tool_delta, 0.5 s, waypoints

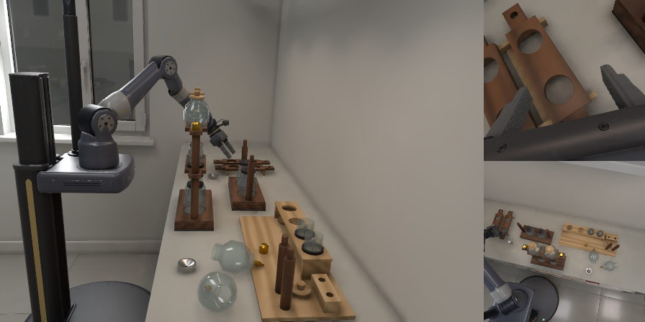R -28 475 1756, 64 76 -13, -18 -2 -98, 87. Base. Camera 1399, 2 28 96, 100 -5 0

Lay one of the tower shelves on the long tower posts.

R484375535524499473500 B500500500
